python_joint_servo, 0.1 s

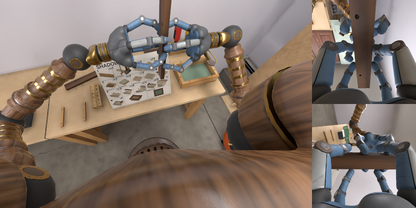R joints 85 39 -71 133 127 -73 1, 450 -147 421, 0 100 0, 71 0 71, 97, tips 0 -58 179, 58 0 178, 0 59 179, -59 0 178. L joints 51 62 -83 139 91 -26 -59, 452 -130 455, 0 -100 0, 70 0 -71, 64, tips 0 41 178, 44 -2 178, 2 -43 178, -40 2 177. Torso joints 321. Base. Camera 94 -17 743, 41 -11 -91, -26 -97 0
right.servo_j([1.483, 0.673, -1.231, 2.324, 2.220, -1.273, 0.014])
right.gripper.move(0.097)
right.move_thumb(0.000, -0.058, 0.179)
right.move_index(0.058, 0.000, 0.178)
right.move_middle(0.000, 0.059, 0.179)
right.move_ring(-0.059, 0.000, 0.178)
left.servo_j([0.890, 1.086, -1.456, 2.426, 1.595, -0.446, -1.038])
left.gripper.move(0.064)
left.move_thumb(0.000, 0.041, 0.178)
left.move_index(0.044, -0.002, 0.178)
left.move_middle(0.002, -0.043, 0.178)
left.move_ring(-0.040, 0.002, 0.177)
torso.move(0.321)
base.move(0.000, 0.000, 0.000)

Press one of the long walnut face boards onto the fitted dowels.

right.servo_j([1.484, 0.672, -1.232, 2.325, 2.220, -1.274, 0.013])
right.gripper.move(0.089)
right.move_thumb(0.000, -0.053, 0.179)
right.move_index(0.054, 0.000, 0.178)
right.move_middle(0.000, 0.054, 0.179)
right.move_ring(-0.055, 0.000, 0.178)
left.gripper.move(0.049)
left.move_thumb(0.001, 0.027, 0.172)
left.move_index(0.028, 0.010, 0.172)
left.move_middle(-0.011, -0.027, 0.171)
left.move_ring(-0.026, -0.009, 0.172)
